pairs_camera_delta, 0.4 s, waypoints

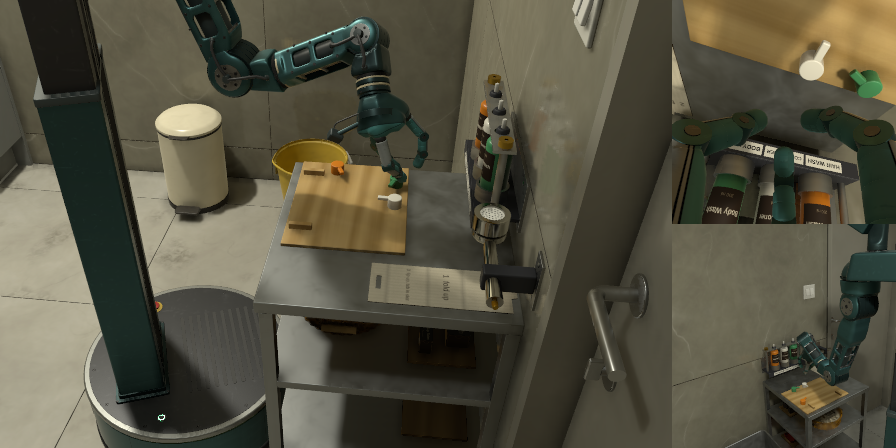R 127 -107 1243, 40 75 52, 30 -65 70, 33, tips 0 -25 152, 22 13 152, -21 12 152. Base. Camera 773, 1 -80 -60

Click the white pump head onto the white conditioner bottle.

position x=-13 y=+19 z=+37 rotation rx=+6.0 ry=-2.6 rz=+2.7 index index_x=+0 index_y=+0 index_z=+0 middle middle_x=+0 middle_y=+0 middle_z=+0 | base forward=+0 left=+0 turn_left=+0.0
